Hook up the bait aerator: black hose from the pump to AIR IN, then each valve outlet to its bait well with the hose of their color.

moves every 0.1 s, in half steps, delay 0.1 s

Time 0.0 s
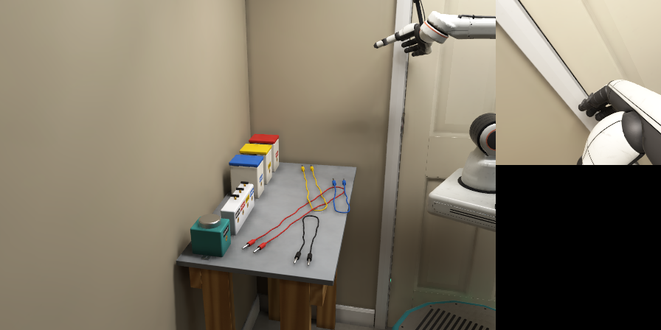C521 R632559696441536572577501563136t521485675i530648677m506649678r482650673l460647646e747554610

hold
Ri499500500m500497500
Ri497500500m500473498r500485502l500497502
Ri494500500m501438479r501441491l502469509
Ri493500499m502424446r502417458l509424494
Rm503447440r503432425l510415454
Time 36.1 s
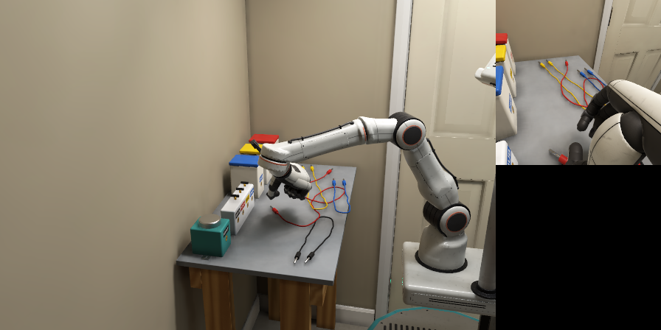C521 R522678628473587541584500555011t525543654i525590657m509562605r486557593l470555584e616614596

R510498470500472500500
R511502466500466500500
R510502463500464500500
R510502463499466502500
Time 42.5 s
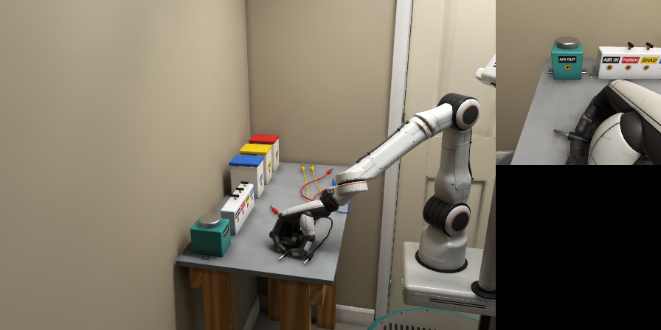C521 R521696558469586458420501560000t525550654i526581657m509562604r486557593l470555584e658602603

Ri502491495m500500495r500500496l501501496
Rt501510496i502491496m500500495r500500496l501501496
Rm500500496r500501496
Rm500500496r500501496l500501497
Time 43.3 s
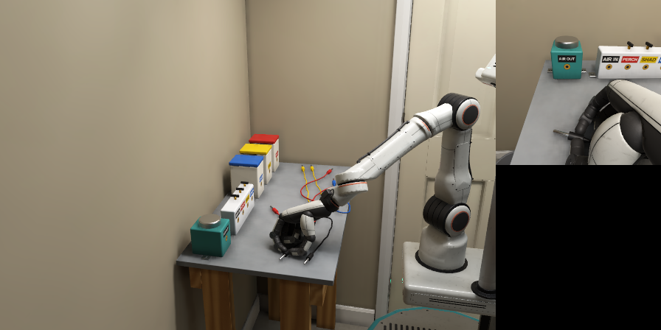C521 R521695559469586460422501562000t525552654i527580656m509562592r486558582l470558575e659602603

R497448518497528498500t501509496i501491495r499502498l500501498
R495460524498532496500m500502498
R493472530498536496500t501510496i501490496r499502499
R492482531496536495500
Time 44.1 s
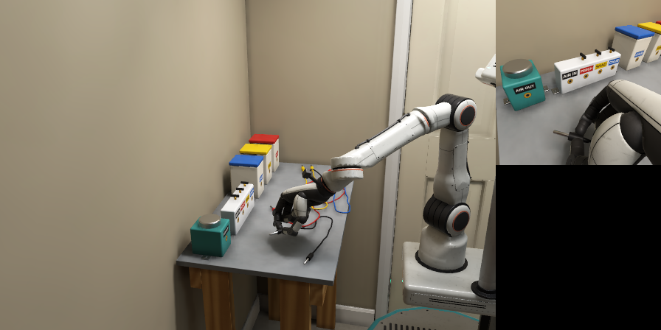C521 R517682570456586475462507592000t524551654i526580657m509564589r485561580l469559572e653602600

R492496534497536498500
R490496533497538498500
R490498533497538498500
R488500533496536499500
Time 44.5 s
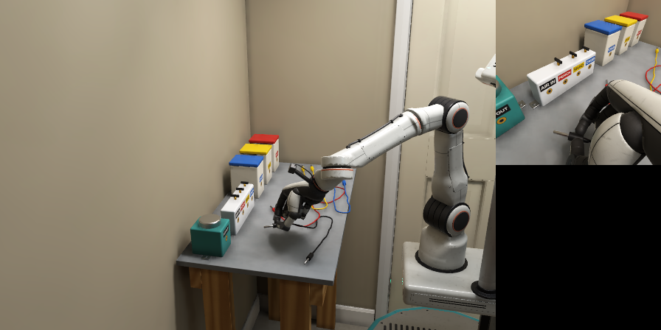C521 R515681577452586484486511598000t524551654i526580657m509564589r485561580l469559572e647603598

R485502534496536499500
R480506533496536499500
R470512533496536499500
R463516530496532499500
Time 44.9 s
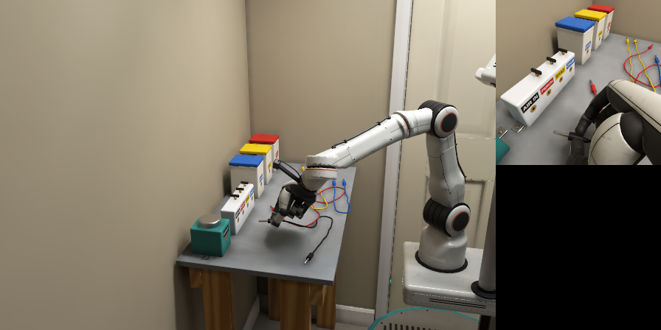C521 R511682585449586495514514598000t524551654i526580657m509564589r485561580l469559572e638605594

R463520522497522500500
R469516514499514502500
R485506506
R498500503
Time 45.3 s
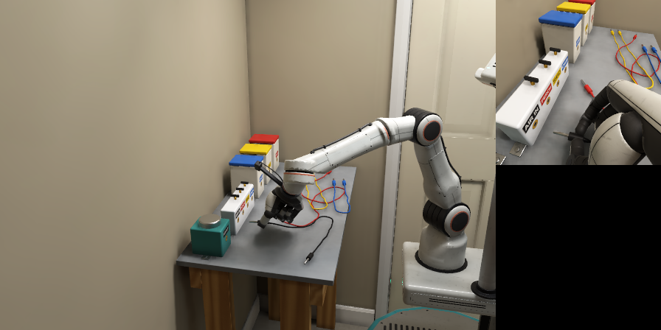C521 R503686590449586502532517593000t524551654i526580657m509564589r485561580l469559572e626610591

Rt502510496i502490495r500501499
Rt501506498i501493497
Rt501504499i501496498
hold
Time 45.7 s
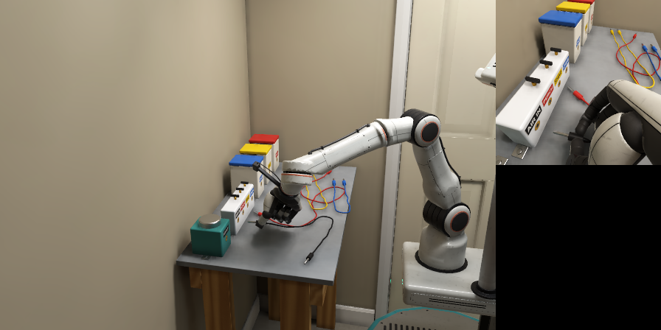C521 R502687590449586502532517593000t524551654i526580657m509564589r486561579l469559572e625610591

hold
hold
hold
R496496505500502500500
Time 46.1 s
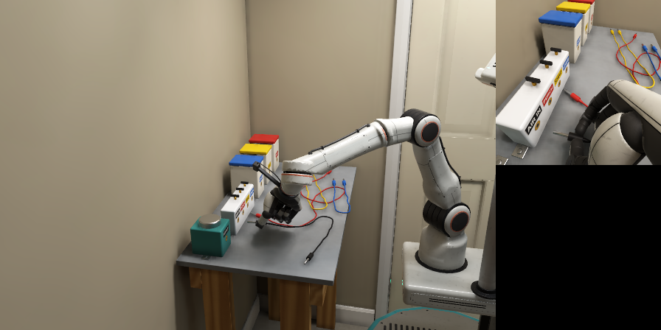C521 R502687590449586502532517593000t525551655i526580657m509564589r486561579l469559572e625610591

R490496507
R487496508
R487496508500502500500
R485496506
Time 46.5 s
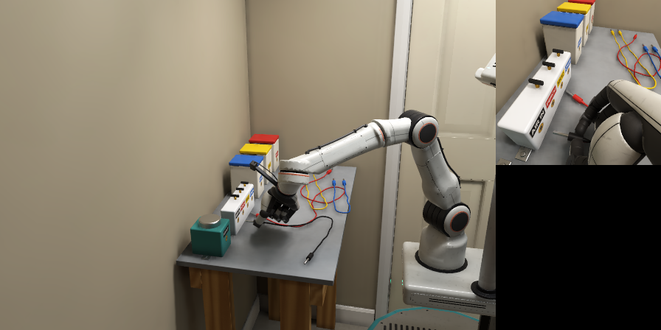C521 R500686592449586503533517593000t525551655i526580657m509564589r486561579l469559572e622611591

R485498506
R485498506
R488496506
R488496506
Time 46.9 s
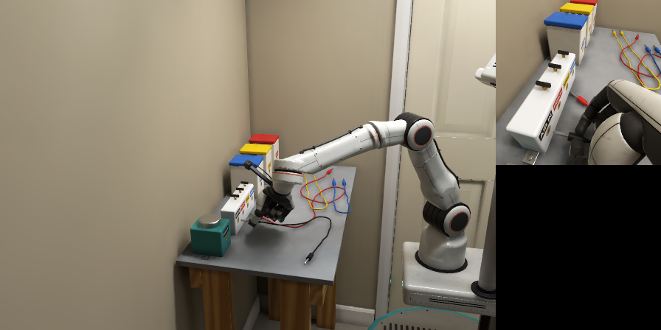C521 R497686593449586503534516593000t525551655i526580657m509564589r486561579l469559572e620613590

R489498504
R495498504
R500496503500500503500
hold
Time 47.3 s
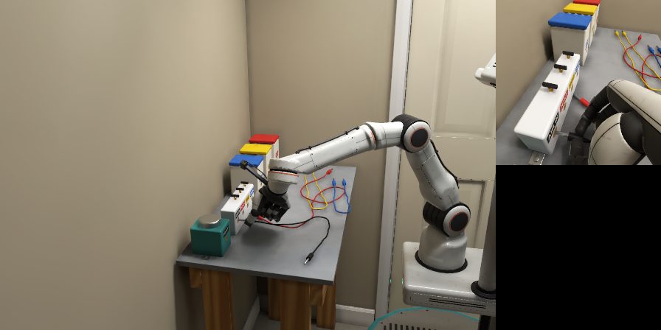C521 R494686594449586503534516593000t525551655i526580657m509564589r486561579l469559572e618614590

hold
hold
hold
R499498502t502508496i501492495m500499502r500500501l501500501
R496498502t502513494i502487492
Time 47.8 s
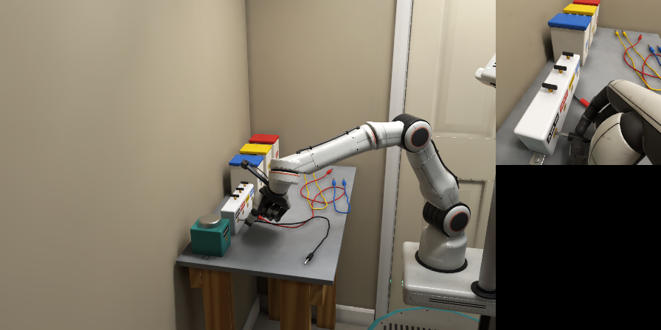C521 R494686594448585503534517593000t525551654i526580657m509564589r486561580l469559572e618613590

R496498502t503515493i503486492m500500501
R496498502r500500499
R495498504m500501499l500500499
R492498504
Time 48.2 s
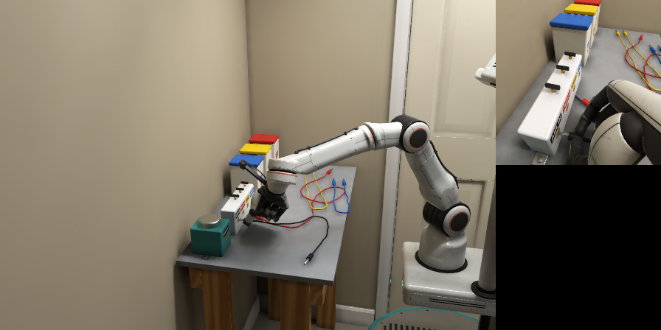C521 R492686594448586503534517593000t525552654i527579656m509564590r486561580l469559573e617614590

R489496504500502500500t503516493i502484491
R486498505t504519491i503482489
R485498506t505522489i505479487
R482498507t505525487i505476485
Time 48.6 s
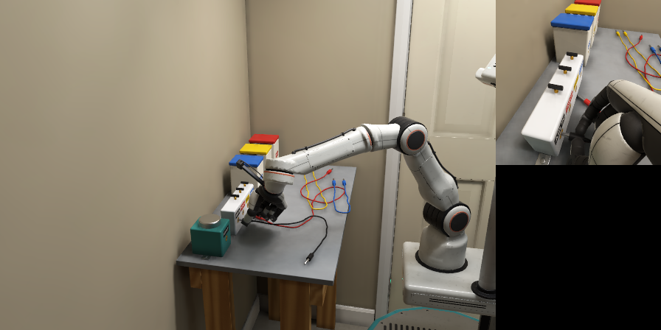C521 R490686594449586504535516592000t524552654i526580656m509564589r486561580l469559572e615616590

R482498507t506528485i506474483
R480498507500502500500t507530482i507471480
R477496508t506530482
R473496510
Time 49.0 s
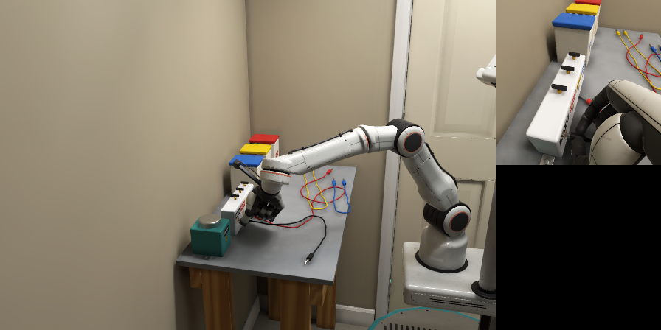C521 R489686595449586505536517592000t522553654i526580656m509564589r486561580l469559572e613617589

R476496509
R478496509
hold
hold
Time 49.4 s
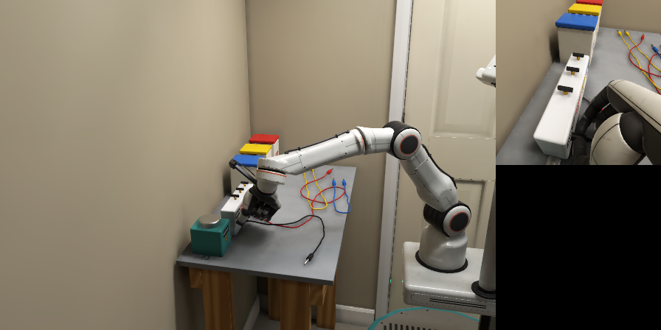C521 R486686596449586505536517592000t520554653i526580657m509564589r486561580l469559572e610618589

hold
R493498502t504515492i503483491
R502498501498500499500t501500500i500499500
R503498500t500499500i500501500
R503500500t500498500i500502500
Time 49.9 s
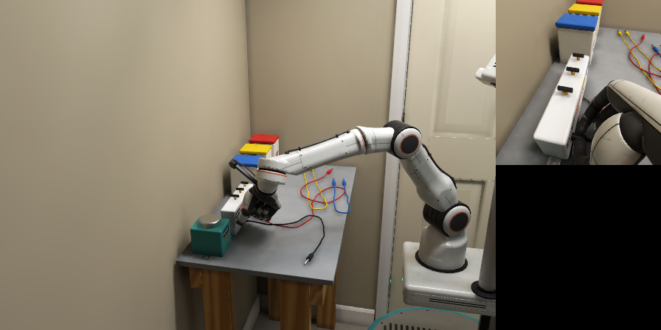C521 R487686596449586504536517592000t520553654i526580657m509564589r486561580l469559572e611618589

R503500500t500498500i500502500
R506496499t500497500i500502500
R519482494501492498500t502491500i499509499m500498506r500500504l501498504
R536468489503484500500t502491501i498512499m500499508r500499506
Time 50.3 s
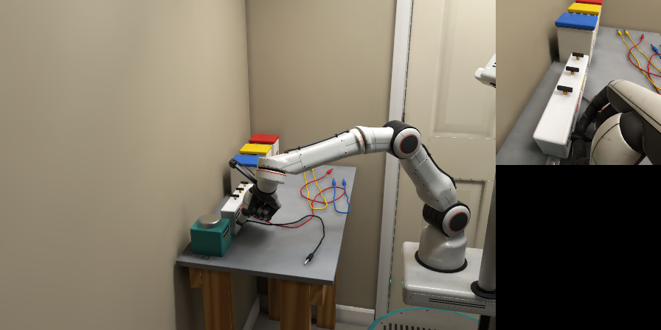C521 R487686595449586504537517591002t520550654i526584657m509564589r486561580l469559572e611618589

R550462483502476501500t503493501i499509500m500500508r500495507l501497508
R556470475503468500500i500502500m500500508r500498507l500499505
R557480470503466500500i500498500m500499507r499501505l500500505
R553490469503466500500m500499506r500501505l501500502
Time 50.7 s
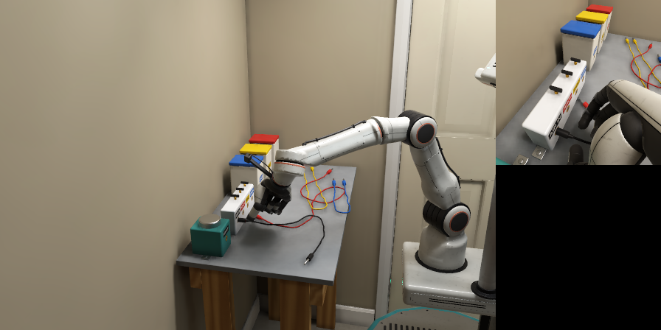C521 R496679591449586497519515597016t523541655i524594656m509563599r486557588l469556580e625610592

R548498469504466501500r500500503l501500502
R548502469504466501500l501500502
R547502470503466500500r500499502l500500502
R546502472503466500500l500499502
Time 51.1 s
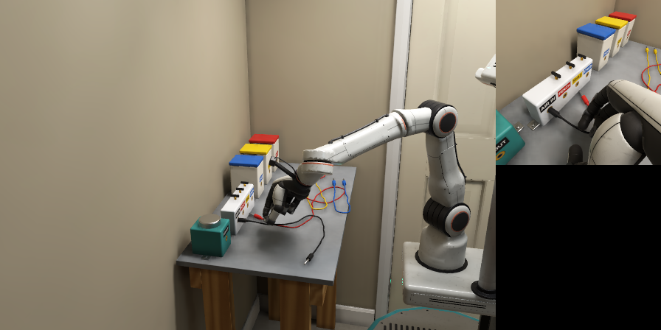C521 R507679582451586486493512599015t524541655i524593656m509562605r486558592l470556583e641604596

R546504472503466500500
R546504469503466500500
R544502471503466502500
R544502471503466502500
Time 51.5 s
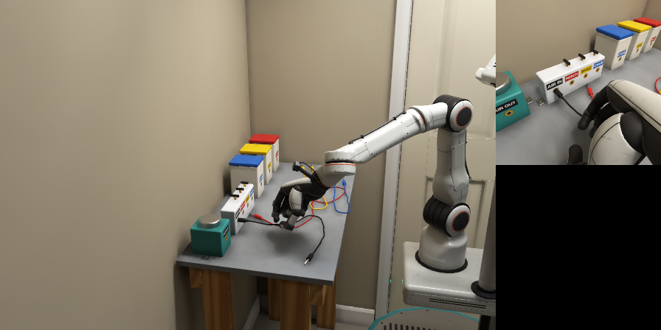C521 R517680575456587477467509594015t524541655i524593656m509562605r486557594l469555585e654602601

R546504469502466501500
R543504470502466501500
R543504470502466501500
R543506470500466503500
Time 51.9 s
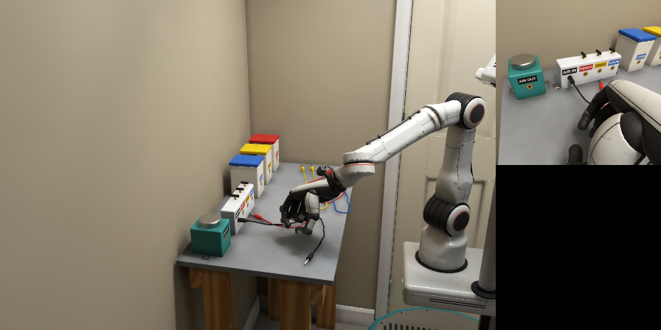C521 R527681567462587468444505582015t524541655i524593656m509562605r486557594l469555585e665602607

R542510471500466503500
R538514473500466503500
R529520474500466503500
R523524480500470503500
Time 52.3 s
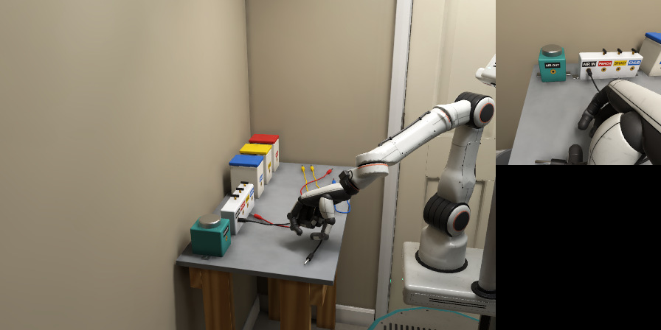C521 R536684560469587461424502565015t524541655i524593656m509562605r486557594l469555585e674603611

R514526485502476501500
R506524492500484500500
R501516498499492502500
hold
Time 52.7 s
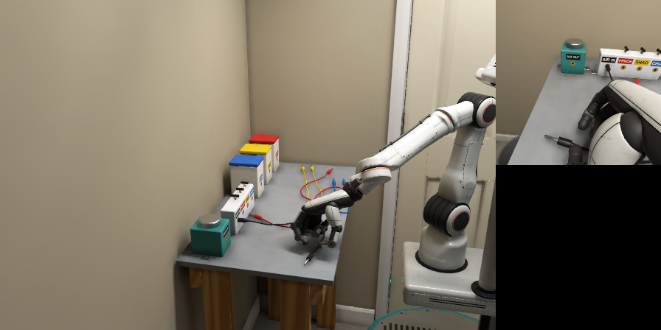C521 R540689556476587457413500550015t524541655i524593656m509562605r486557594l469555585e677604612

hold
R492508487t500502500i500497500
R484520475501502498500t501505500i501495500
R487526478
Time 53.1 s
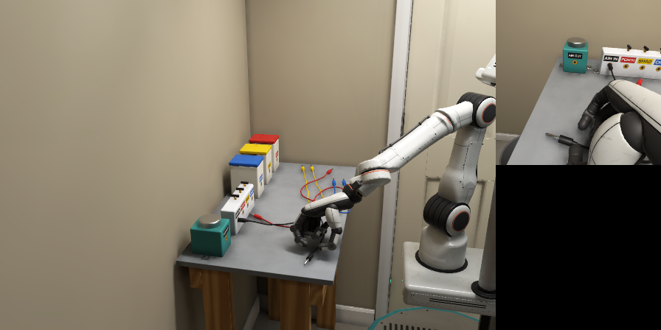C521 R539691554475586456413500549014t524541655i524592656m509562605r486557594l469555585e675604611

R493524490i500495500
R500514497t500502500i500495500
R502506501i501495500
Rt500502500i501495500
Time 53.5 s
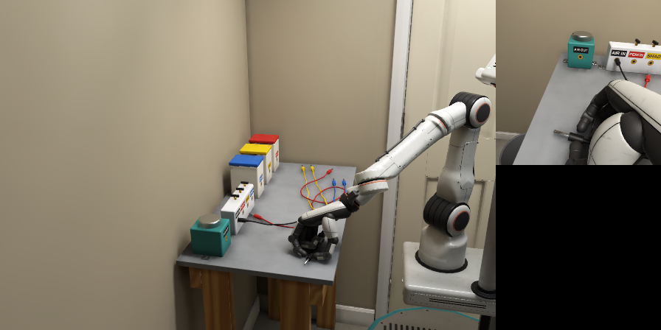C521 R537696551476587457413500550006t525546655i525586657m509562605r486557594l469555585e670603609

Rt499503500i500495500
Rt499504500i500495500
Rt499504500i500495500
Rt500501499i501498499r500500499
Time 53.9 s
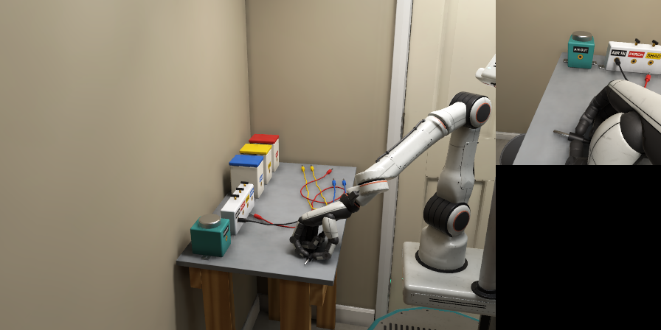C521 R537696551475587457413500550001t525549655i526580657m509562605r486557594l469555585e670603609

Rt500505497i501495496m500500497r500501496l501501497
Rt501509495i502491494m500499495r500500496l501501496
Rt501510496r500500496
Ri501492496m500500495r500500496l501501496
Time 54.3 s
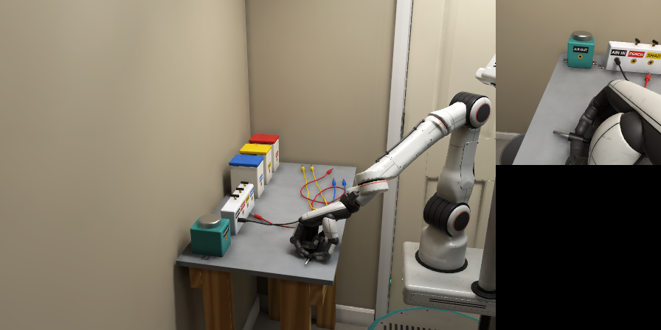C521 R537696551476587457413500550000t525550653i526579656m509561601r486557590l470556581e670603609

Rt500505499i500495499m500500495r500500496
R500494503r500501496l501501497
R500472503498508499500t500506498i501494497m500500496r500501496l500501497
R499446504498516499500t501505498i501495497m500500496r499501496l500501497
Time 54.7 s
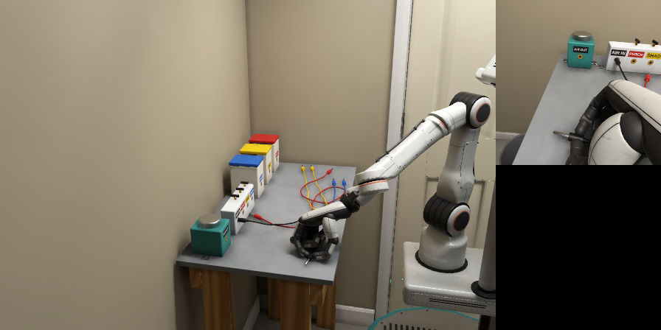C521 R537695551475587457414501551000t524550654i526579657m509561596r486558586l470557577e671603609

R497426510500526497500m500500496r499501496l500501497
R495416516498532496500t501506498i501494497m500501496r499501497l500501497
R494418518498534496500t501507497i501493496r500502497
R492422521498536496500t501508497i502492496m500502498l500501498
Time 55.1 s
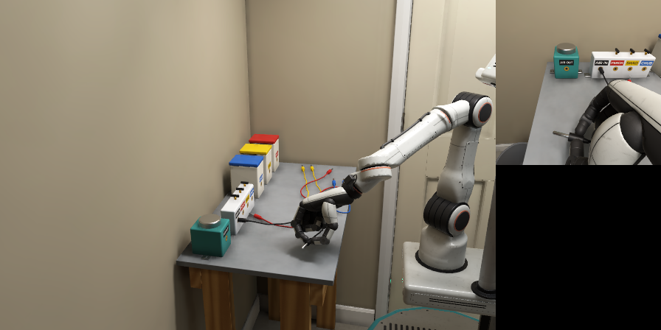C521 R536681553469587460424503565000t525550654i526579656m510562591r486559581l469559574e672603611

R490430520498536496500t501509496i502491495r500502499
R489432522498536496500t501510496i502490495
R490432523498536496500
R490432523496536495500t502511496i502489495
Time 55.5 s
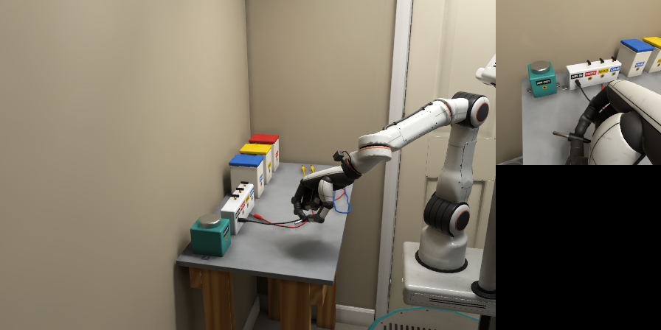C521 R534665558462587468444506583000t525550654i526578656m510564589r486561580l469560572e668603609

R489432522495536496500
R489432522497536498500
R490434523497536498500
R490434523497536498500
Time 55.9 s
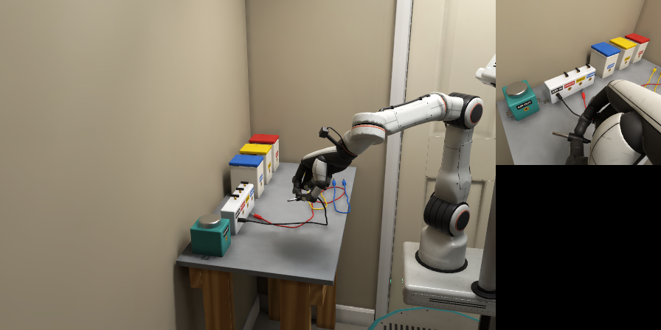C521 R531651564456587477469510595000t525550655i527578657m510564589r486561580l469560572e661602605

R488432523497536498500
R486432522497536498500
R487438518496536499500
R488450506497536500500
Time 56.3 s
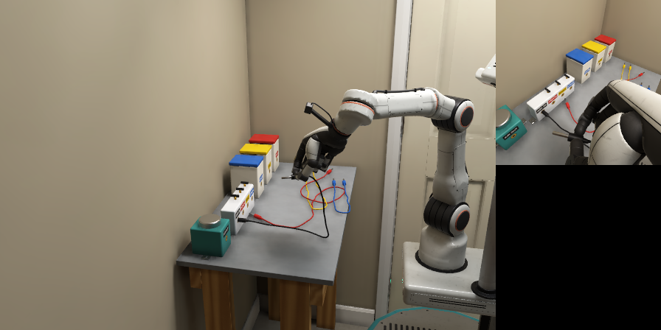C521 R529636569453587486496513599000t525550655i527578657m510564589r486561580l469560572e651603598

R486476479497534500500
R482504454497530500500
R482536437498518499500
R485562434500506500500
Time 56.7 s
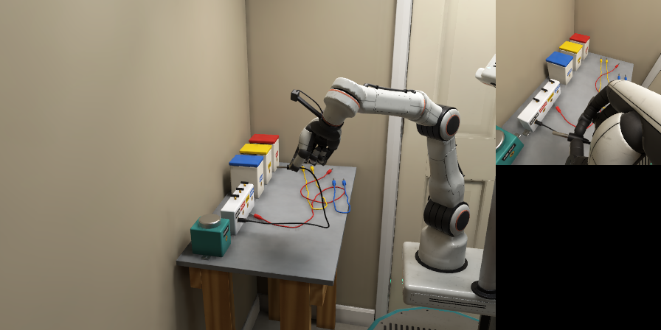C521 R526631565450587497521516596000t525550655i527578657m510564589r486561580l469560572e637606588

R480578443500502500500
R472584457
R463588480
R457588498
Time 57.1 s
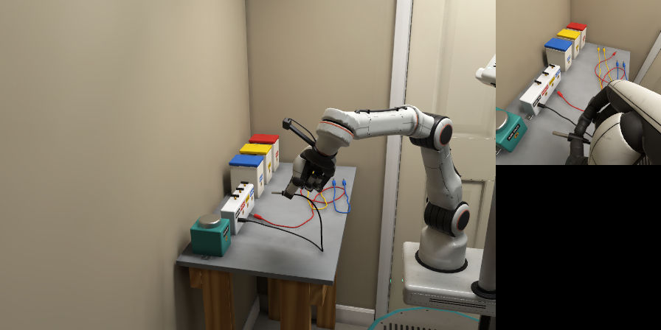C521 R520647553451587499525515596000t525550655i527578657m510564589r486561580l469560572e630610581

R452586514
R448584526
R444580531499502502500
R442576531499504502500
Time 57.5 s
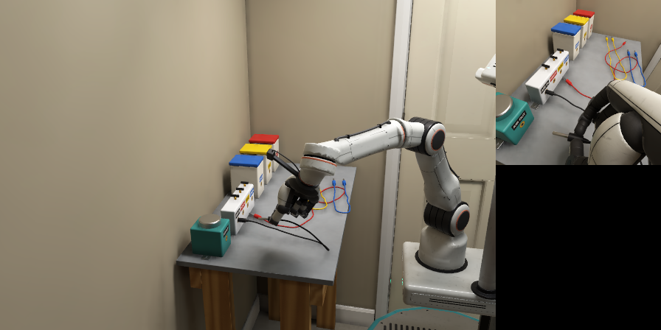C521 R510667554451587499525515596000t525550655i527578657m510564589r486561580l469560572e624613580

R440570530497506500500
R441562529496508502500
R450544523498510503500
R462528517499508502500
